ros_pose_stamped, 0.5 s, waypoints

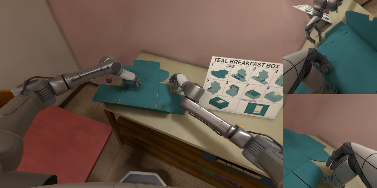R 714 -159 30, 36 23 -90, 92 8 39, 25, tips 15 30 135, 25 71 135, 6 71 135, -11 71 131. L 673 112 19, 7 -1 -100, -11 99 -1, 46, tips 13 -19 134, 25 -81 135, 7 -82 135, -11 -82 131. Base. Head 4 52. Camera 126 5 663, 61 4 -79, 7 -100 0
right_pose: {position: {x: 0.7142, y: -0.1586, z: 0.0304}, orientation: {x: 0.644, y: 0.732, z: 0.213, w: 0.061}}
right_gripper: {position: 0.0246}
right_thumb: {thumb_x: 0.0151, thumb_y: 0.0301, thumb_z: 0.1346}
right_index: {index_x: 0.0246, index_y: 0.0709, index_z: 0.1351}
right_middle: {middle_x: 0.0064, middle_y: 0.0709, middle_z: 0.1349}
right_ring: {ring_x: -0.0112, ring_y: 0.0710, ring_z: 0.1314}
left_pose: {position: {x: 0.6727, y: 0.1118, z: 0.0190}, orientation: {x: -0.054, y: 0.998, z: -0.005, w: 0.037}}
left_gripper: {position: 0.0463}
left_thumb: {thumb_x: 0.0134, thumb_y: -0.0188, thumb_z: 0.1341}
left_index: {index_x: 0.0250, index_y: -0.0805, index_z: 0.1353}
left_middle: {middle_x: 0.0068, middle_y: -0.0821, middle_z: 0.1353}
left_ring: {ring_x: -0.0109, ring_y: -0.0824, ring_z: 0.1314}
base: {forward: 0.0000, left: 0.0000, turn_left: 0.000}
head: {pan: 0.070, tilt: 0.909}

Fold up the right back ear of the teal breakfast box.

right_pose: {position: {x: 0.7165, y: -0.1444, z: 0.0328}, orientation: {x: 0.646, y: 0.725, z: 0.235, w: 0.044}}
right_gripper: {position: 0.0245}
right_thumb: {thumb_x: 0.0153, thumb_y: 0.0301, thumb_z: 0.1347}
right_middle: {middle_x: 0.0064, middle_y: 0.0716, middle_z: 0.1351}
left_pose: {position: {x: 0.6718, y: 0.1121, z: 0.0051}, orientation: {x: -0.055, y: 0.998, z: -0.004, w: 0.036}}
left_gripper: {position: 0.0447}
left_thumb: {thumb_x: 0.0144, thumb_y: -0.0220, thumb_z: 0.1341}
left_index: {index_x: 0.0250, index_y: -0.0847, index_z: 0.1364}
left_ring: {ring_x: -0.0109, ring_y: -0.0825, ring_z: 0.1314}
base: {forward: 0.0000, left: -0.0001, turn_left: -0.001}
